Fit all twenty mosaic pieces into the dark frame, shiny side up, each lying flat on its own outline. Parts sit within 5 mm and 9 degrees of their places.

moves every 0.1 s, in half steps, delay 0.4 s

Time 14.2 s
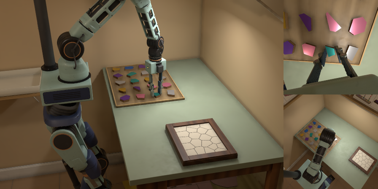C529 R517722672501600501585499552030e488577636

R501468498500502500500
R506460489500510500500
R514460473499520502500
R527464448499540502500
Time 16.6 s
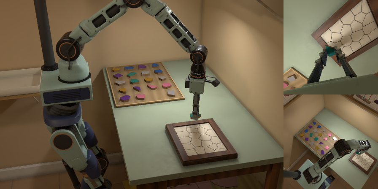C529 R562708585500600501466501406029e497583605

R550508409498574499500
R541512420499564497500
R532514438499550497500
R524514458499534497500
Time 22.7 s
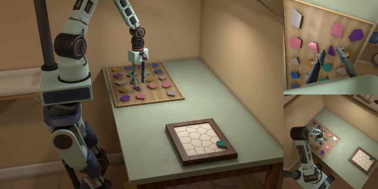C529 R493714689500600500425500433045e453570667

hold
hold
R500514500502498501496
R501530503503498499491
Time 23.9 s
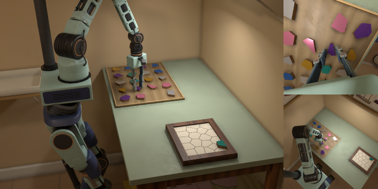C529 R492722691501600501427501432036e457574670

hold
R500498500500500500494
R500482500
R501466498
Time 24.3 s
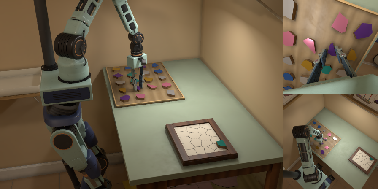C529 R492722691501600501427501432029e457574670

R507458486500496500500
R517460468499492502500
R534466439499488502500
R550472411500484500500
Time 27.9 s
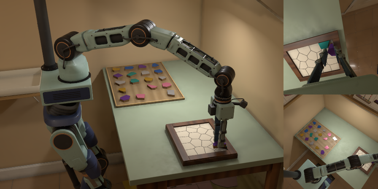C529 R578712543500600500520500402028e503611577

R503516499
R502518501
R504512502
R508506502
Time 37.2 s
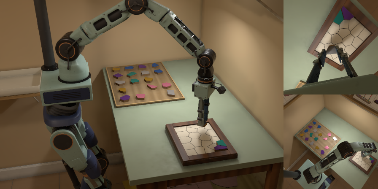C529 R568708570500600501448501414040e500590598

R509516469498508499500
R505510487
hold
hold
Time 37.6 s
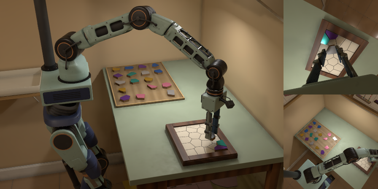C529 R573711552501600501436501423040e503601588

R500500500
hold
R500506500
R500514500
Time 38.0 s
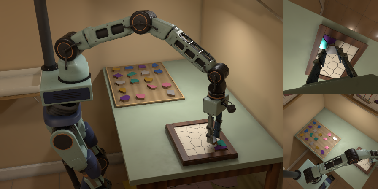C529 R573712550501600500435501424040e503602587

R500518500
R500518500
R504512497
R505506496
R505502496
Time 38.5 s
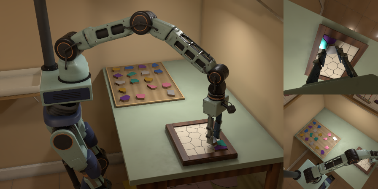C529 R573714550501600500435501424040e504604587

hold
hold
R500500500
hold
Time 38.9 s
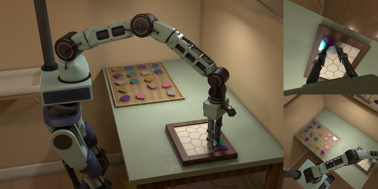C529 R574716549501600500435501424040e505606586

hold
R500502500500500500510
R500500500500500500505
R500500500
hold
R500492500
R500474500
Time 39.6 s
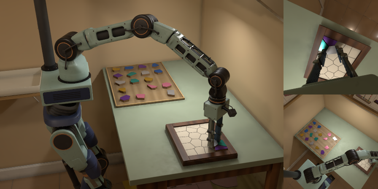C529 R574716549501600500435501424044e505606586

R496466507500500500515
R491474522
R481484549500498500500
R469488581500494500500
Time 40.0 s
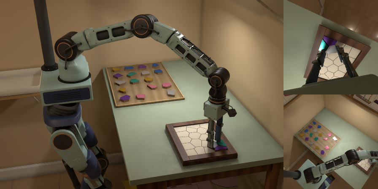C529 R574715549501600500435501424045e504605586

R460490603500494500500
R455494614501494503500
R453498617501492503500e479448570
R452500619502492501500
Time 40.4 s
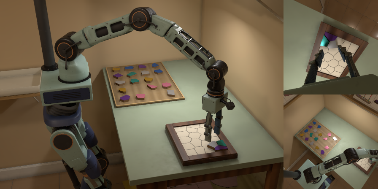C529 R571710557501600500436501424060e501595593

R453500622502492501500
R453498617499494502500
R455498618499494502500
R454500620502492501500
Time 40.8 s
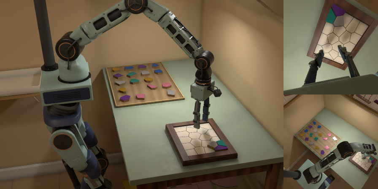C529 R561709582501600500440501420060e496582608

R452500619502492501500
R452500619502492501500
R455500618501494503500
R455500618501494503500
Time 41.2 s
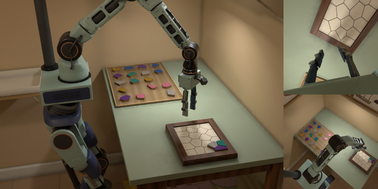C529 R551709608501600500444501417060e490575621

R454500620500492500500
R453500617500492500500
R453500617502492501500
R455500618502494501500
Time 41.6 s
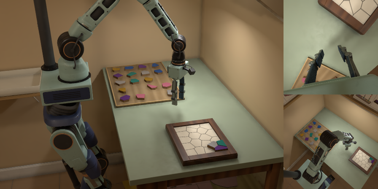C529 R541709634501600501449501414060e483571635

R455500618502494501500
R454502620500492500500
R454504620500492500500
R455504618502492501500
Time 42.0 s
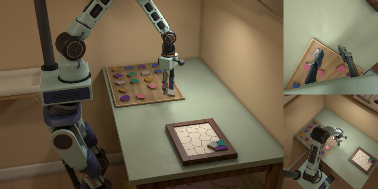C529 R530709660501600501454501411060e476570647

R454506620502492501500
R455510618503492499500
R458514607503494499500
R464518592502496501500
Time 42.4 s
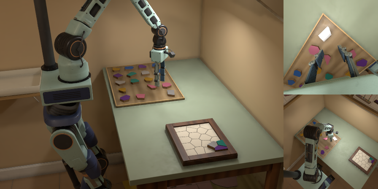C529 R520709686500600501459501409060e468573660

R475518566500496500500
R484518544
R491514522
R496508507
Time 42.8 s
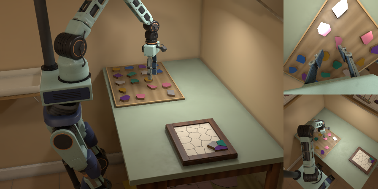C529 R510712711500600501463501407060e463580672

hold
hold
hold
R498516499500498500496
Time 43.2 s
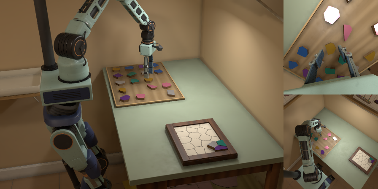C529 R507715719500600501464501407060e461583675

R496530498500496500491
R496532498
R499522497
R500510500
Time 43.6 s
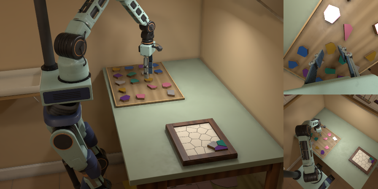C529 R507715719501600501465502406060e462584676

R502504501
R500502500
R500502500500500500489
R500500500
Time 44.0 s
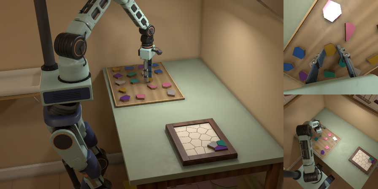C529 R506721718500600501466501406051e463587677

hold
hold
R500496500500500500495
R500482500
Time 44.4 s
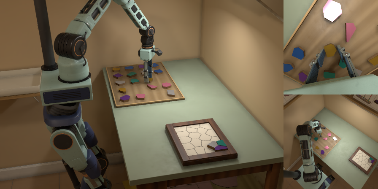C529 R506722719500600501466501406049e463587677

R502468496
R506460485500504500500
R515458467500508500500
R529464436500512500500
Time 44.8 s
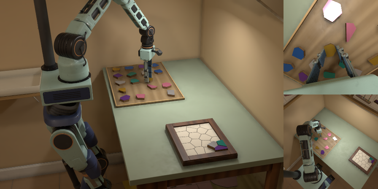C529 R506721719500600501466501406043e463586677

R542470407499516502500
R549478388499520502500
R553486384499522502500
R555492380500522500500
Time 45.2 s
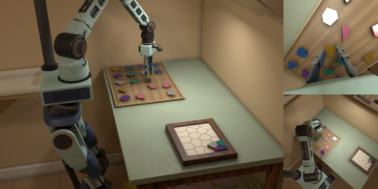C529 R508712713501600502462502407043e462578671

R553494381500522500500
R554496379497522501500
R554498382497522501500
R554502379498522499500
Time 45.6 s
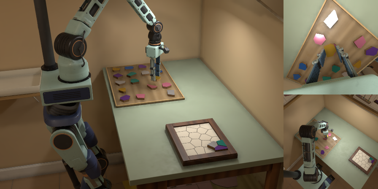C529 R520708689500600502449502414043e469572659

R554502379498522499500
R554500379500522500500
R554500382500522500500
R553500381498524499500
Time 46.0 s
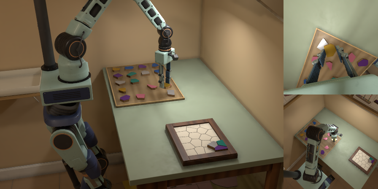C529 R531708663500600501435501424043e477571647

R553500381498524499500
R554502382498522499500
R556500378501522498500
R554502382501522498500
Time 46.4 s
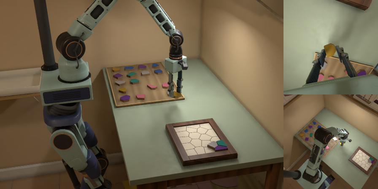C529 R543708637500600501423501436043e485573636

R553502384498522499500
R554502382498522499500
R555502380499522497500
R554506379499522497500
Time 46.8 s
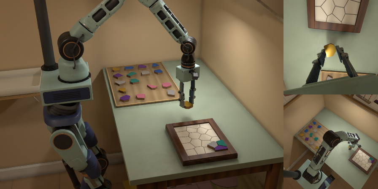C529 R555708610501600501413501450043e493579623

R553508385498520499500
R545512400498518499500
R537514420499516497500
R525516448499510497500
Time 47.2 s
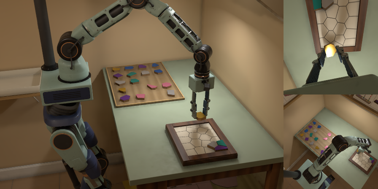C529 R567708584501600501406501465043e501590610

R516514470499506497500
R507510486
hold
hold
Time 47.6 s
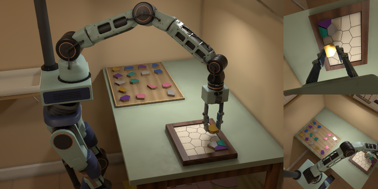C529 R576711564501600500402501478043e506603599

hold
R497504501501498503500
R495512502
R497522501499498502500
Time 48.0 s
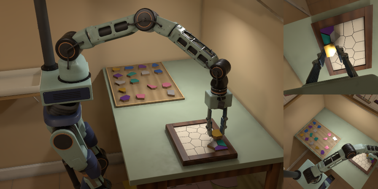C529 R578713561502600500402502480043e507604598

R498524499
R501518498
R502510496
R503506495
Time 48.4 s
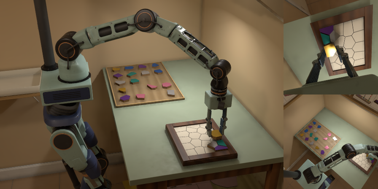C529 R577714562500600500402500479043e507606598

hold
hold
hold
hold
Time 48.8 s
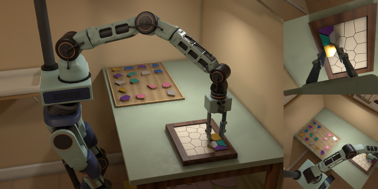C529 R577718561500600500402500478043e508608597

R502500501500500500510
R502500501500500500505
R500500500
hold
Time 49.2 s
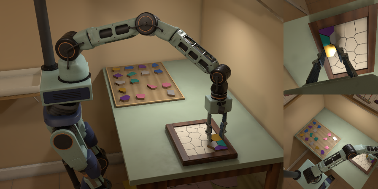C529 R577718561500600500402500478043e508608597

hold
hold
R500492500
R500474500
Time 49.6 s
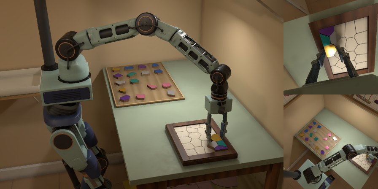C529 R578718561500600500402500478048e508608597

R498462508500498500513
R493458521500492500500e493468523
R484464548499480502500
R477468580499466502500
R469474603500456500500
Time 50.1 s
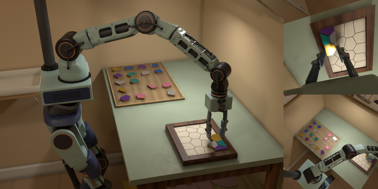C529 R577713561500600500403500478051e507605598

R464482614502452501500
R463490618501450503500
R464494617499450502500
R463498620502450501500
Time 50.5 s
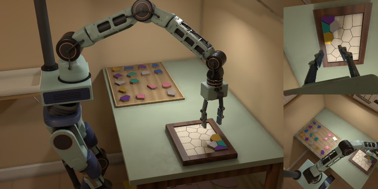C529 R573706577501600499410500456061e503593608

R462498618502450501500
R463498618501450503500
R465500619499450502500
R463500620502450501500
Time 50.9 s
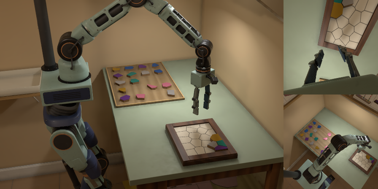C529 R564705603501600500433500425061e496582620

R463500618502450501500
R464500617500450500500
R463500620500450500500
R463500620502450501500
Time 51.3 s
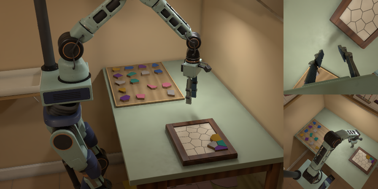C529 R556705629501600500466500406061e490577629

R463500618501450503500
R464500617501450503500
R463502618502450501500
R463502618501450498500
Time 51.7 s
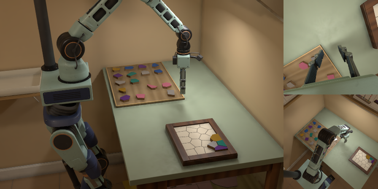C529 R548705655501600500504500400061e485575639

R464500617501452498500
R463500618502452501500
R463500620502450501500
R463502618500450500500
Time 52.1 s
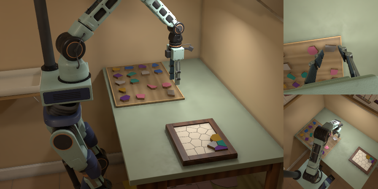C529 R540705681500600500541500409061e482577648

R463502620500448500500
R464504621502448501500
R464506621503450499500
R464508617501452498500
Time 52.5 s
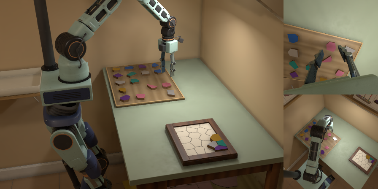C529 R532705707500600500572500430061e480583659

R463510618501450498500
R465514610503452499500
R472518589503462499500
R479520566502474501500
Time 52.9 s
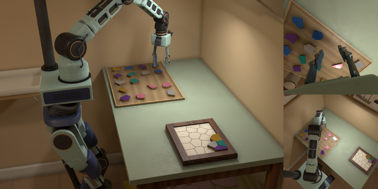C529 R524706733500600500593500462061e478594670

R487520543502482501500
R494516524503490499500
hold
hold
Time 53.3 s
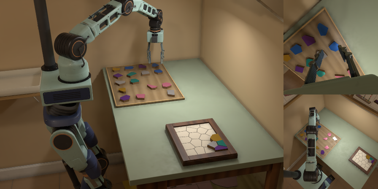C529 R517709753500600500600500491061e475611681

hold
hold
B501502500
B503509500
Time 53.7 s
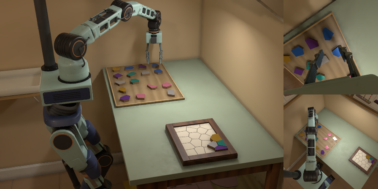C529 R516711756500600501600500495061e475615683

B506517500
B509524500
B510527500
B509525500
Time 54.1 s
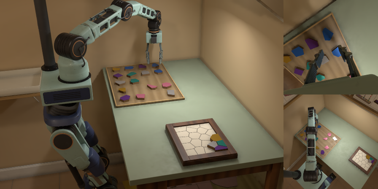C529 R516711757500600501600500495061e475614684

B507519500
B504510500
hold
hold
